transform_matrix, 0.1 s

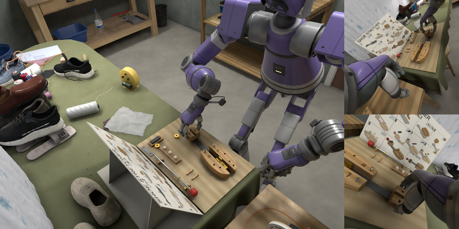R 438 -164 787, 0 0 -100, 97 -24 0, 49, tips 15 13 124, 23 78 126, 6 77 125, -10 42 56. L 471 213 870, 0 0 -100, -64 76 0, 42, tips 15 -18 124, 24 -75 126, 6 -75 125, -10 -40 66. Base. Camera 1008 325 1595, -50 -53 -68, -67 74 -8
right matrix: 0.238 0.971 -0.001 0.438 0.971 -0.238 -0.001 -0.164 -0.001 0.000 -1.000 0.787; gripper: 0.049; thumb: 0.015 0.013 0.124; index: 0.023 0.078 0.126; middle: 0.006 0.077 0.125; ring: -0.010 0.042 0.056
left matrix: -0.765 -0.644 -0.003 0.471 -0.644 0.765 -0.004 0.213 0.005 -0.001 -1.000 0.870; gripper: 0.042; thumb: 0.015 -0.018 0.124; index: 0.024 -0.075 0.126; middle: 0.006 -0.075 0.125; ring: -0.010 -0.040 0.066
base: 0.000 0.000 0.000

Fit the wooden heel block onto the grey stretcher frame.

right matrix: 0.239 0.971 0.000 0.438 0.971 -0.239 0.000 -0.165 0.000 0.000 -1.000 0.780; gripper: 0.035; thumb: 0.018 0.044 0.118; index: 0.022 0.063 0.123; middle: 0.005 0.062 0.121
left gripper: 0.043; thumb: 0.015 -0.017 0.124; ring: -0.010 -0.040 0.065
